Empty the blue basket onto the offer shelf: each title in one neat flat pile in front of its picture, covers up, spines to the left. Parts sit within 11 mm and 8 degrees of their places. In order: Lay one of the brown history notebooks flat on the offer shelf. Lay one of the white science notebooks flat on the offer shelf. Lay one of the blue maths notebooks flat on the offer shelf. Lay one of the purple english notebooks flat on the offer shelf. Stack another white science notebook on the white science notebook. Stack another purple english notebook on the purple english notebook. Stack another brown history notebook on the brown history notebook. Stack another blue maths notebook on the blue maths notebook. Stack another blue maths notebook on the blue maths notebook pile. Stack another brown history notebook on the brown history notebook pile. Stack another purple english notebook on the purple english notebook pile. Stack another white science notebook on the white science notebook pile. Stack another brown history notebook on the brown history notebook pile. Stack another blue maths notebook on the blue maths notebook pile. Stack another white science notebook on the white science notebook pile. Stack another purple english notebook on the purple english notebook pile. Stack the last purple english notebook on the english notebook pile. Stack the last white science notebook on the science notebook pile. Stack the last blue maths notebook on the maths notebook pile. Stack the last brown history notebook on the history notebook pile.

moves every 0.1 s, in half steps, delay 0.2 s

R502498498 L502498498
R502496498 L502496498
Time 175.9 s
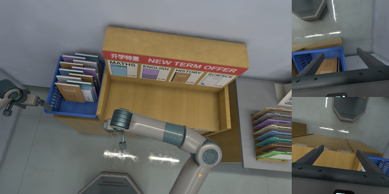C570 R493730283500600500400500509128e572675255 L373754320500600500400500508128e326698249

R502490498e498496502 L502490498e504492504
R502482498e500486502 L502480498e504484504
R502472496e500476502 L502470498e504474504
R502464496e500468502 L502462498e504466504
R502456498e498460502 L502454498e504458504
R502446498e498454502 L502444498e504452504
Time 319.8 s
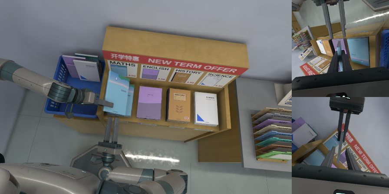C570 R479733302510485598573434483040e555730224 L476726317567574503427566517012e350670339

R505492556
R506488578e497494552
R508488578500502500500e499492554 L500498498502500498500
R507490552
R503494522500500500460
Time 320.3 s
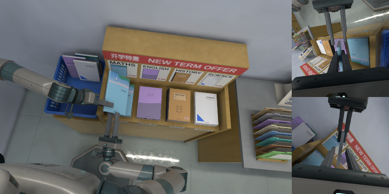C570 R480732313511485598573434482040e555729232 L476726317567574503427566517012e350671339

hold
hold
hold
L500498500500498500518
hold
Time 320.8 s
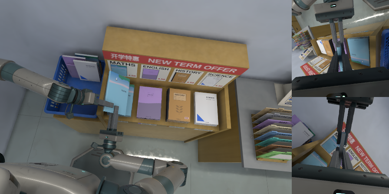C570 R481731317511485598573434482012e555729234 L476726316568573503427566517012e350671339

hold
hold
R500498498 L496496496500500500540
R508508500 L488486496
R516520502500500496500 L476476499502502500500
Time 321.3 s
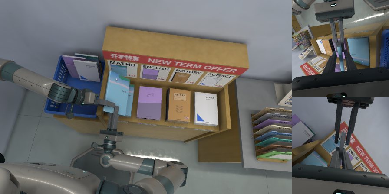C570 R481731317511486598573434482012e555729233 L476726317568573504427566517044e350671339

R524538507492500484500 L458468513504510504500
R528550511485498470500 L443470531508520510500
R522556515477498455500e530478511 L441490559510534516500
R514556518471496447500e526478521 L446516581511544522500
R505552522469496443500e513484526 L456530597509546524500e515384522
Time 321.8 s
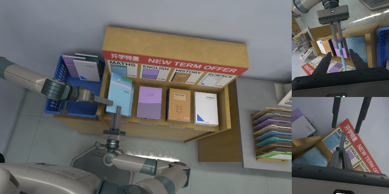C570 R485739319509491599564424488012e560726233 L468721320565576501426563525070e342658339

R501548524471496445500e507488528 L458536601505544524500
R499550522473496447500e497494530 L460536601503544524473
R493554524471496447500e487500536 L455538603505548524500
R487556522473496449500e479504538 L451540607507554524500
R486546520479498459500e477506535 L449542613511562522500
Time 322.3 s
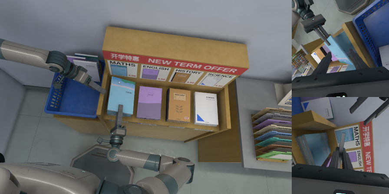C570 R486752325507513599527404510012e561723239 L458729342548586485430548553055e347641343

R490534512487498472500 L449546617517568522500
R494518506 L449546623527574523500
L449546627535578523500
L447546629541580525500e580508516
L449548625543578525500e572508512
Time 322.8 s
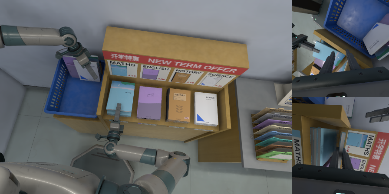C570 R484760328510524597503403524012e558724244 L448738367526594478455532583043e358645347

L457552611538566521500e562516508
L466554585530550517500
L479550551518530512500
R500496498 L489538524512516506500
hold
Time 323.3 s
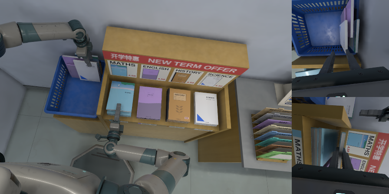C570 R484761328510524597503403524012e557725244 L437750394502600498506502600043e374649349

L500508498
hold
hold
hold
R500504500 L498516500
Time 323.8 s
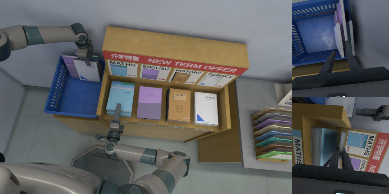C570 R484760328510524597503403524012e558724244 L437754396500600501511499599043e374651349

R500510502 L498534500
R500512500 L498558500498500500500
R500506500500500500540 L498568498
R500500498500500500540 L498564488e520542492
R500500498498500500540 L497552474
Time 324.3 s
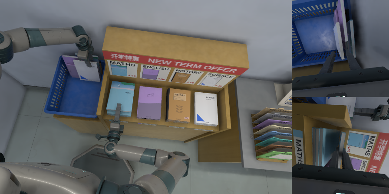C570 R484763329510524597503403524012e557725244 L437762397500600500511500599043e377657348

R500504494480500502514 L497534462
R498508492460500503500 L495520460
R498508490446500505500e517476538 L497506472
R496510484444500505500e515474544 L498502488500500500460
R495506474456500505500 L498500496500500500460
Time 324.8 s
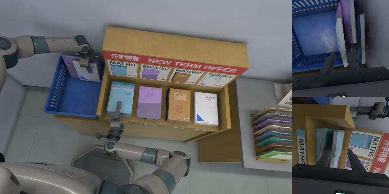C570 R484764328509539592504408538059e559723246 L436771391500600500511500599043e375661347

R495504460472500503500 L500500498500500500460
R493500446
R493498442496500500481 L500494496
R495494454506496500500 L498480490
R497492468514494502500 L496460480
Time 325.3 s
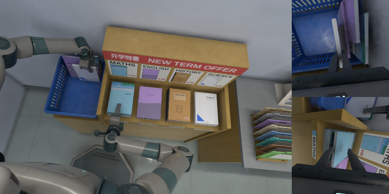C570 R483765320508561579506421561054e560722247 L436772390500600500511500599012e375661347

R497484472524486505500e531490465 L495426464e468444507
R495478466534480507500e543482455 L495394446e458422507
R493474462542474511500e555472447 L494372434e450408503
R493474460544470517500 L492364426e450408499
R493474464544468521500 L490364424496500500500e450414495
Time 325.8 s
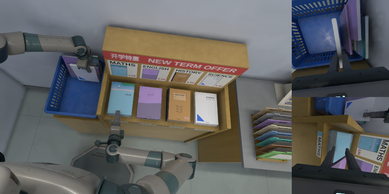C570 R482763314501551586504414551040e565721240 L435761385501600501511499599012e369652348

R495476468543466523500 L488366422490496498500e448422489
R495478474545468521500 L482372414476490493500e438436482
R497478478546472519500 L478382405464482487500
R496476480548476517500 L490402404454478483500
R498476482550480513500 L512426408449474479500
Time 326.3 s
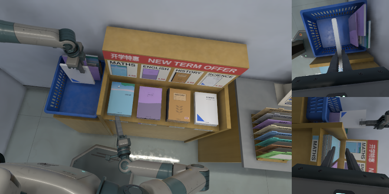C570 R481757306472513595511402517040e576713229 L433729365504600493507507600012e352631345

R498476486554484507500 L552456423445474479500
R500474490556488501500e469522527 L586480438443472479500e528556513
R500474494558492497500e465524533 L607498447443474479500e550570517
R502472496558492495500e463524537 L613502451445472477500e552578515
R498472496556492493500e465522537 L611502453449472477500e550584509
